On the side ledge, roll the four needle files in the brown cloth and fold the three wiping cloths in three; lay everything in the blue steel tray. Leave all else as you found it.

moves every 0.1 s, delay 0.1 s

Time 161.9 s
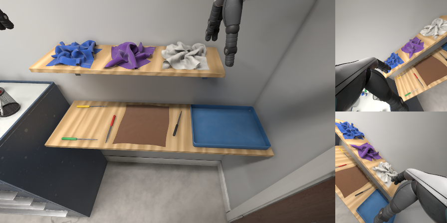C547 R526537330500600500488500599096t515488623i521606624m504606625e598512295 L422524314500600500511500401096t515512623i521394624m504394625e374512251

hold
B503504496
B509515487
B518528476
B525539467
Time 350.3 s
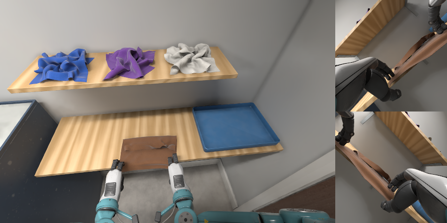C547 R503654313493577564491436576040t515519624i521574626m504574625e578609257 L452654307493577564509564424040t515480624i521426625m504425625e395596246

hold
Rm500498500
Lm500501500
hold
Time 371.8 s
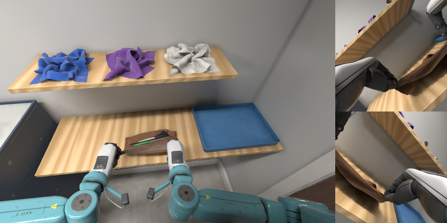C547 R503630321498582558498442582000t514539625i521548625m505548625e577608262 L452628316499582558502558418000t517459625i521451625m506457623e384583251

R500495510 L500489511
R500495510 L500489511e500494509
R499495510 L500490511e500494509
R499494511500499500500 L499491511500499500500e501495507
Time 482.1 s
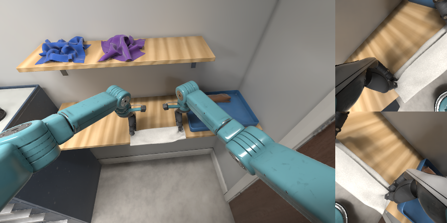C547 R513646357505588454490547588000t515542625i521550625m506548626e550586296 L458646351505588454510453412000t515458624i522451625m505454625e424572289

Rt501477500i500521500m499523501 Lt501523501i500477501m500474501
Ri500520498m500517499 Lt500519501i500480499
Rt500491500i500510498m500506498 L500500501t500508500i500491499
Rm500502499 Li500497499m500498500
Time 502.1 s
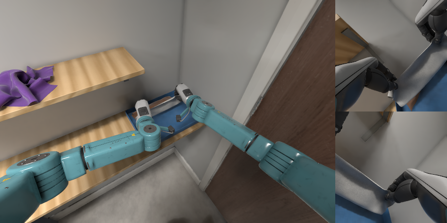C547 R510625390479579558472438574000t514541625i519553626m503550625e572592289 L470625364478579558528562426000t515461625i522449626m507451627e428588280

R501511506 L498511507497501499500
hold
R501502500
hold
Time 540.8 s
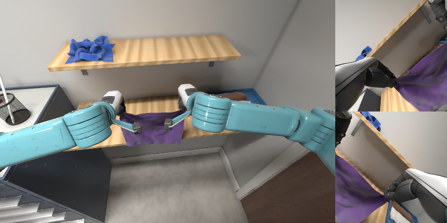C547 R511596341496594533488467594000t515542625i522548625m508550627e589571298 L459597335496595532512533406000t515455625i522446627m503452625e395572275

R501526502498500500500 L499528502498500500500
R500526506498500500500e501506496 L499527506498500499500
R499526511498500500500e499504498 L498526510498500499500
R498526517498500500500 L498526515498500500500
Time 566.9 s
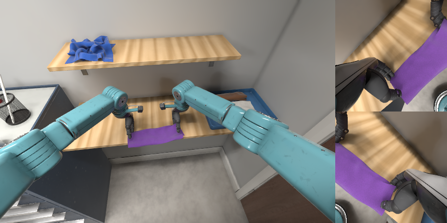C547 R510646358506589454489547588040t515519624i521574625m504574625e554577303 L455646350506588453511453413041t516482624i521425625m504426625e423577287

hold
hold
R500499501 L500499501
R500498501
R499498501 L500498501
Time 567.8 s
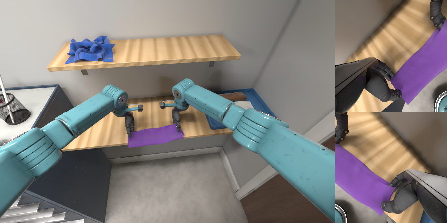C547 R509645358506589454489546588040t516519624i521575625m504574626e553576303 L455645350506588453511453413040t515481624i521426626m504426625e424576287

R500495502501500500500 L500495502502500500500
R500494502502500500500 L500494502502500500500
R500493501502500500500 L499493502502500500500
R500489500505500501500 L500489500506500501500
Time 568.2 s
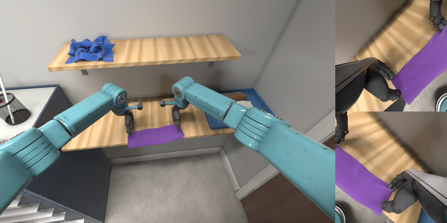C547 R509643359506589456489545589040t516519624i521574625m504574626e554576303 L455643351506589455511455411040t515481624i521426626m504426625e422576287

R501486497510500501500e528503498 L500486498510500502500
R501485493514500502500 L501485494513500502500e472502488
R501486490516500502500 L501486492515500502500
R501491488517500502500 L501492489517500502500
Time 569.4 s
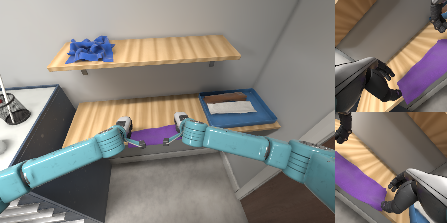C547 R510636347497597524488476596040t516519624i521574625m504574626e583588289 L457635340497597523512524404040t515481624i521426626m504426626e400587267

R500504482519500502500 L504504482519500502500
R501507481519500502500 L505508482518500502500
R501510481519500502500 L505510481519500503500
R500514481519500502500 L505513482519500503500
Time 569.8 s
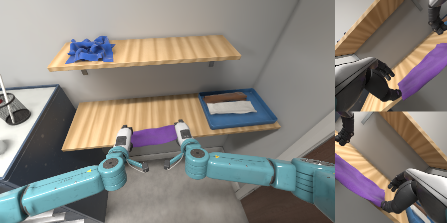C547 R510637341494589546489453588040t516519624i521574625m504574626e587594280 L459637334495589546512546412040t515481624i521426626m504426626e399593258

R500516482519500502500 L505516483519500503500
R499517486519500502500e491513485 L504517487519500503500e513514488
R499518490519500502500 L503518490519500502500e516513492
R499519494517500502500 L503519495517500502500
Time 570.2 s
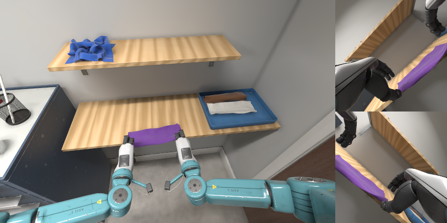C547 R510643334491570571491429569040t516519624i521574625m504574626e585601272 L461643328491570571509571430040t515481624i521426626m504426626e403600251

R499520497515500502500 L502520497515500502500
R499522500514500502500 L501521500515500502500
R498523502514500502500 L501524502514500502500
R499516502509500501500 L501517502509500501500
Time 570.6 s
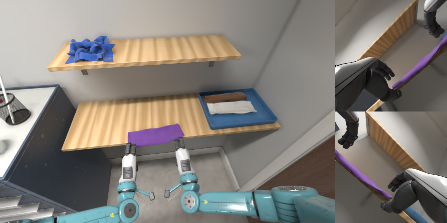C547 R509651333489552585494415552040t516519624i521574625m504574626e576606268 L462651327489552585507586449040t515481624i521426626m504426626e413605249

R500507501
hold
R500500500500500500500
hold
hold
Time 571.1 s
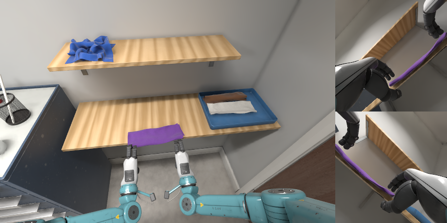C547 R509654334489547588494412546040t516519624i521574625m504574626e570608267 L462654328489547587506588453040t515481624i521426626m504426626e419607249

R499500503499500499500 L499500504
R498499507498500499500 L498500507499500500500
R497498511497500500500 L497499512497500500500
R497497514497500500500 L496499514496500500500
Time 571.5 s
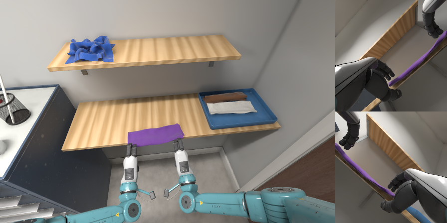C547 R508654335489548587494412548040t516519624i521574625m504574626e570607267 L461654329489548587506588453040t515481624i521426626m504426626e419607250

R496497516496500499500 L496499516496500499500
R496497516496500499500 L496499515496500499500
R497496516496500500500 L496499515496500500500
R497496516496500500500 L497499514496500500500
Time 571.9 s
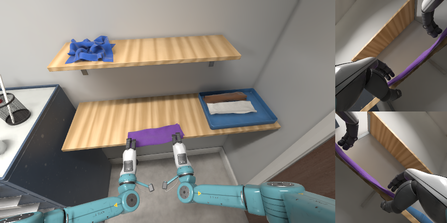C547 R507653342489553584493415553040t516519624i521574625m504574626e570606270 L460654336489553584507585447040t515481624i521426626m504426626e417605252

R498496513496500500500 L498499511496500499500
R499497509497500500500 L499499508
R500499505 L499500504499500500500
hold
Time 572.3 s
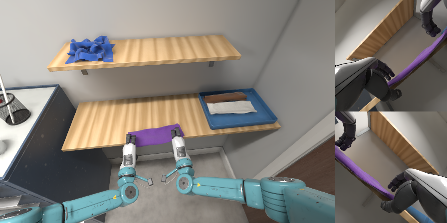C547 R506651347490557581493418557040t516519624i521574625m504574626e570605273 L459654340490557582508582444040t515481624i521426626m504426626e416604254

L500500500
hold
Rt500501501i500498500m500498500 Lt500497500i500502500m500502500
R500499500t500504501i500495500m500494500 L500499500t500494500i500506500m500505500
R500498499i500495500 L500499499t500494500m500505500
Rt500505500i500495500m500494500 L500499498t500495500i500506500m500506500
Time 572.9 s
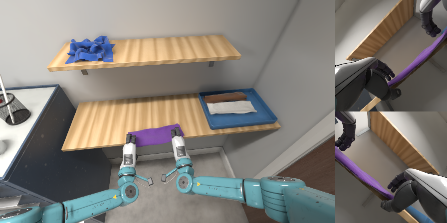C547 R506651347490557581493418557035t516521625i521571625m504571626e570604273 L459653340489557581508582443033t515477624i521429626m504429626e417604254

R500499499t499506500i500495500m500494500 L500499498t500496500i500506500m500506500
R500499499t499506500i500495500m500494500 L500498499t500496500i500506500m500506500
R500498498t500506500i500495500m500494500 L500498499t500496500i500506500m500506500
Rt500501500i500495500m500494500 L501498498t500495500i500506500m500506500
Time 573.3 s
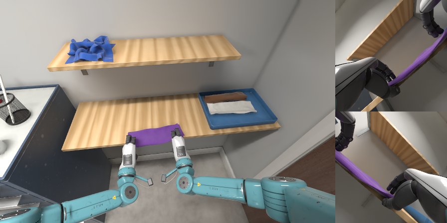C547 R506651347490557581493418557022t515527625i521565625m505564626e571604273 L459653340490557581508582443021t516472625i521437626m504436626e416604254

R501499499i500495500m500494500 Li500506500m500506500
R501499499i500495500m500494500 L500499498t499495500i500506500m500506500
R500498499i500494500m500494500 L500499498t499495500i500506500m500506500
R500498499i500494500m500494500 L500499498t500495500i500507500m500506500e497497502
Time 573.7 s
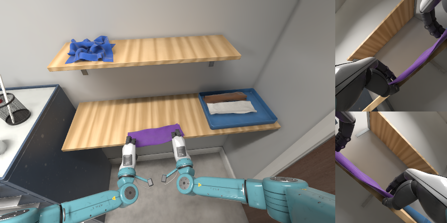C547 R506650346490557581493418557015t515527625i521559626m505557626e571604273 L459652339489557581508582443010t515467625i522443626m504442626e415604254

R500499499i500494500m500494500 L500499498t500495500i500507499m500507499
R500499499i500494499m500494499 L500499499t500495500i499509498m500507499
R500499499i500494499m500494499 L500499499t500494500m500508499
R501499499i500495499 L500500499t500492499i499504499m500503499
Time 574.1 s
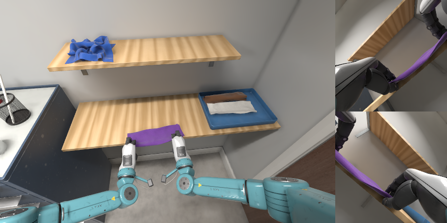C547 R506649346490557581493418557008t515527625i521552625m505549626e572604273 L459651338489557582508582444003t515465625i522447626m504447627e414603254

Ri500496499 Lt501492498i499506498m500505498
Rt501511498i499497499m500498499 Lt502482494i498514495m501509495
Rt502522494i499491496m500496497 Lt503473489i498520492m501513494
Rt503529489i498486493m500493495 L500502500499500500500t504470487i498523490m501514493
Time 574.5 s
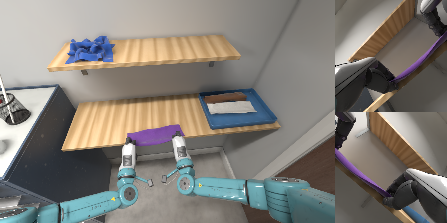C547 R506649346490557581493418557000t515531624i521547624m504546625e572604273 L459651338489557582508582444000t515462625i521447626m504447627e414603254

Rt502526490m501492496
Ri498486493 L499503499
Ri497485493m502495498
Rt502525490
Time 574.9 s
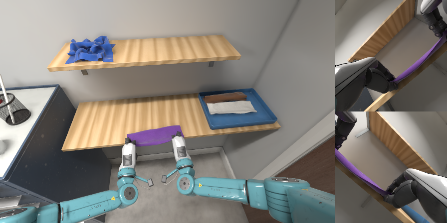C547 R506649346490557581493418557000t516535624i521547624m503543623e572604273 L459651338489557582508582444000t515462625i521449626m501449627e414603254

Ri498484492
Rt502526489i497484492m499494496
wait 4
L499502500
R499499500 L499501500
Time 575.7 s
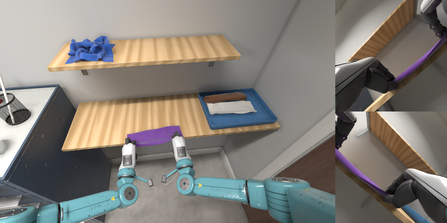C547 R506649346490557581493418557000t516535624i522547624m507544624e572604273 L459651338489557582508582444000t515462625i521449626m501449627e414603254

R499497500e502497504 L499498500
R500494501 L500494500
R500490502 L500489502
R500487502 L499486504
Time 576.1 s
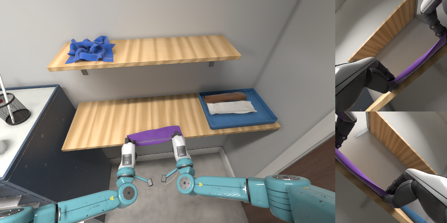C547 R506647346490557581493418557000t516534624i522546624m507544624e573604274 L459649338490558581508582443000t515462625i521449626m502451626e413603254

R500484504 L499483506
R500481506 L499480508
R499478506 L499477509
R499477506499500499500 L499476508
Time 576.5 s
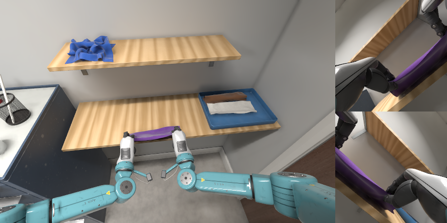C547 R506640347490557581493418557000t516534624i522546624m507544624e576602275 L459641341489558581508582443000t515462625i521449626m502452626e409601255

R499475506498500499500 L500475506499500500500
R500474505498500500500 L499475506498500500500e488490506
R500473505498500500500e509491509 L499473505497500500500e488489507
R499472505498500500500e508490510 L499472505497500500500e489490506
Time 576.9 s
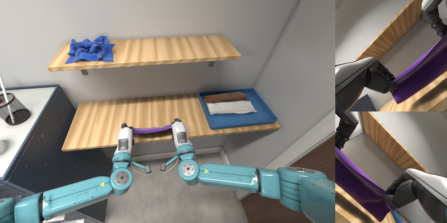C547 R506630349490560580493420559000t516534624i522546624m507544624e580599277 L458630344490559580508580441000t515462625i521449626m502452626e405598257

R499477504 L500477504e492492504
R500483502499500500500 L500484502
R500491501 L500492501
L500497501
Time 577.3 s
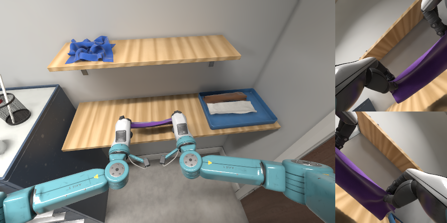C547 R506621351490561578492421561000t516534624i522547624m507544624e582596280 L458622345490561578508579439000t515462625i521449626m502452626e402594259

hold
L500500500
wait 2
Re499509488
Re496517477 L500500500499500500500
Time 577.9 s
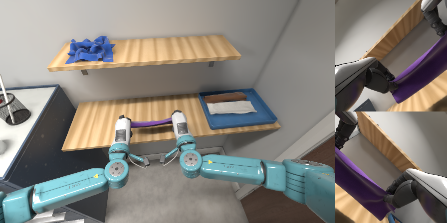C547 R505621351490561578492421561000t516534624i522547624m507544624e582596280 L458622345490561578508579439000t515462625i521449626m502452626e402594259

Re494520472
Re492519472
Re489518471
Re487517471
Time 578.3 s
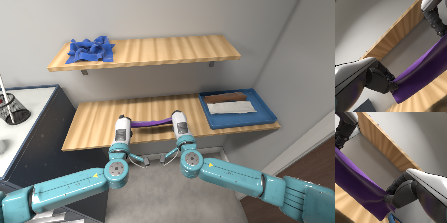C547 R506621351490562578492421561000t516534624i522547624m507544624e580604270 L458622345490562578508579439000t515462625i521449626m502452626e402594259

R500500500e484515471
Re484513473
hold
hold
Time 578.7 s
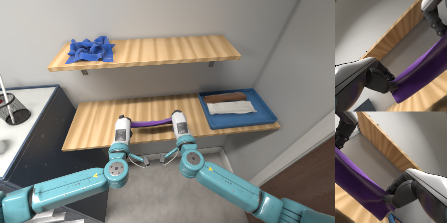C547 R505621351490562578492421561000t516534624i522547624m507544624e574610258 L458622345490562578508579439000t515462625i521449626m502452626e402594259

hold
hold
hold
B502498495
B505495484
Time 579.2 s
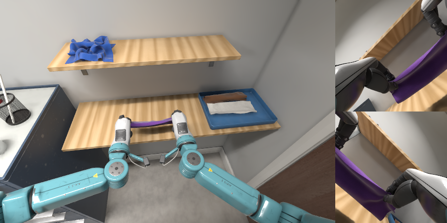C547 R505621351490561578492421561000t516534624i522547624m507544624e573610257 L458622345490562578508579439000t515462625i521449626m502452626e402594259

B510490469
B514485454
B517481443
B519478435
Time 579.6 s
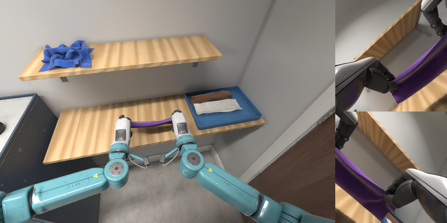C547 R506621351490561578492421561000t516534624i522547624m507544624e572610258 L458622345490562578508579439000t515462625i521449626m502452626e400594256

B521476430
B521476430
B520478434
B518481440
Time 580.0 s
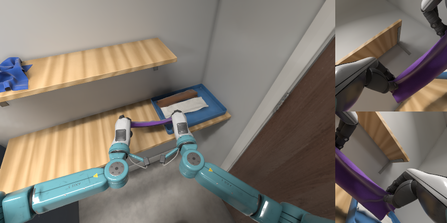C547 R505621351490561578492421561000t517535624i522547624m507544624e571610257 L458622345489562578508579439000t515462625i521449626m502452626e400594255

B514484450
B510488464
L500500499500501499500 B506493479
hold
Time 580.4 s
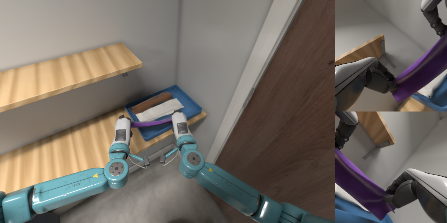C547 R505621351490561578492421561000t517535624i522547624m507544624e572610257 L458622345489562578508579439000t515462625i521449626m502452625e401594258

L498500499
hold
hold
hold
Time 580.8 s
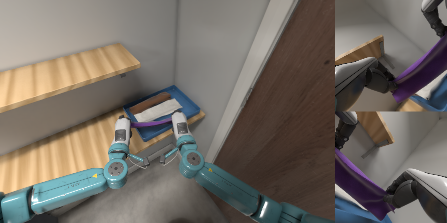C547 R506621351490561578492421561000t517535624i522547624m507544624e573610257 L458622345491562578508579439000t515462625i521449626m502452625e402594259

hold
R500500500
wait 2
R501500508499499500500 L503500503499499500500
R503500517498498500500 L507500506498498500500
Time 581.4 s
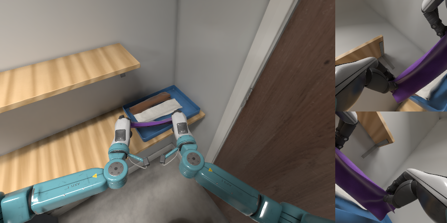C547 R506621351490561578492421561000t517535624i522547624m507544624e573610257 L458622345491562578508579439000t515462625i521449626m502452625e401594259

R504499527497496499500 L510500510497496499500
R505500532496495499500 L511500513496495499500
R505499534496495499500 L511500515496495499500
R504500533495495499500 L510499516496495499500
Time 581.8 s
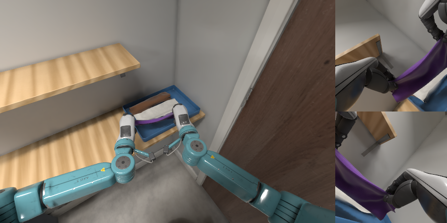C547 R507621361487564575488424563000t517535624i522547624m507544624e574608264 L462622348487565575512576436000t515462625i521449626m502452625e407595262

R504500532495494499500e505485528 L508500517496495499500
R503500531495494499500e504483528 L507500518496495499500
R502500530496495499500e501483526 L506501518495495499500
R501501529496495499500 L505501518495495499500
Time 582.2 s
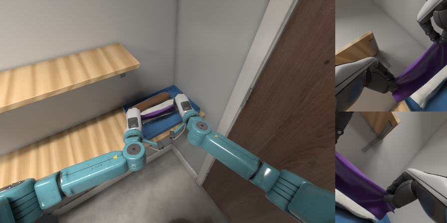C547 R508621374482570570482428567000t517535624i522547624m507544624e575602275 L465622356483570570518572433000t515462625i521449626m502452625e415596267

R501501528495495499500 L504501519496494499500
R500501528495494499500 L504501519496494499500
R499501527496494499500 L503501519496495499500
R498502526495495499500 L501503519495496499500
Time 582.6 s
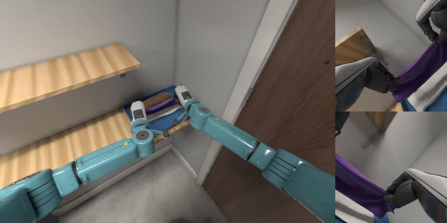C547 R508622385479574564477432570000t517535624i522547624m507544624e574595286 L467623362479574564524568430000t515462625i521449626m502452625e424594272

R497507525493497498500 L499508521494497498500i498521490e514491513
R496513524492499497500 L498513522493499497500e512490513
R497514519494500497500 L497514518493500497500
R498510512495500498500 L497511513495500498500t503470487
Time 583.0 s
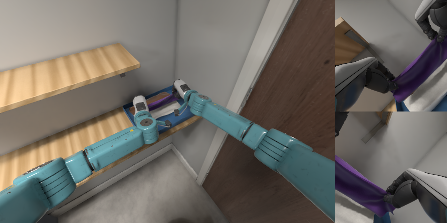C547 R507624396477579557471439574000t517535624i522547625m507545624e568586296 L467626371477579557529561427000t515462625i521449626m502452625e431591277

R499506505 L498505506
hold
L500500500
hold
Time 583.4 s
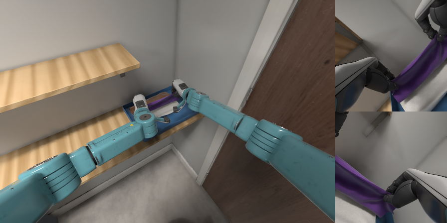C547 R506628400479583552469444577000t517535624i522547625m507545624e563582299 L466629375479583552531556423000t515462625i521449626m502452625e433590279

hold
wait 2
R499500499
hold
hold
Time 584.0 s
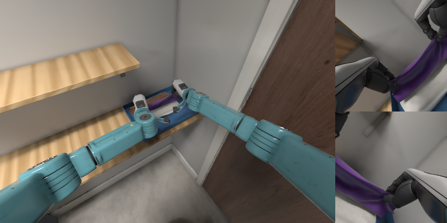C547 R506628400479583552469444577000t517535624i522547625m507545624e563583299 L466629375479583552530556423000t515462625i521449626m502452625e433590279

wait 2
R499503502 L499503501
R498506504 L499506502
R497508505 L499508502
R498510503 L499509501
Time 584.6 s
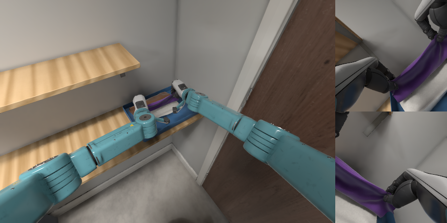C547 R506629401479583552469444577000t517535624i522547625m507545624e561583299 L466631376479583552530556423000t515462625i521449626m502452625e434590279

R500511500 L500509500499501499500
R502511497499501499500 L502509498498501499500
R503509495498501499500 L503508495498500499500
R505509493497500499500 L505508493497500499500
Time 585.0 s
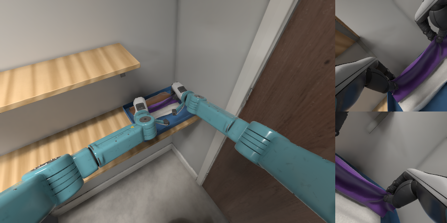C547 R506634401480583551470445578000t517535624i522547625m507545624e556584298 L466634375480584551530555422000t515462625i521449626m502452625e435590278

R506510491497500499500 L505508493497500499500
R506510491496500498500 L505509493496500499500
R506510491496500498500 L505510492496500499500
R507509491496500499500 L505510491496500498500
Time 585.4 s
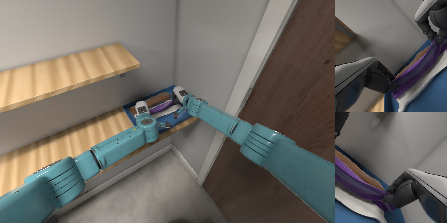C547 R508638397482586548469449580000t517535624i522547625m507545624e560585297 L468638372481586547531551420000t515462625i521449626m502452625e436591277

R506510491496500499500 L506509491496500498500
R506509492496500498500 L506508492496500499500
R505509492496499498500 L506509492497500499500
R505509492496499499500 L505509492497500498500
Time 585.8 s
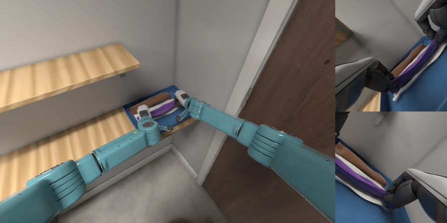C547 R510642393483589543468454583000t517535624i522547625m507545624e564585297 L470642369483589542532546417000t515462625i521449626m502452625e437593276

R505508493497500499500 L505507493497500499500
R504506493 L504504494
R503504493502500501500 L504504494502500501500
R504503494506500503500 L503503494506500502500
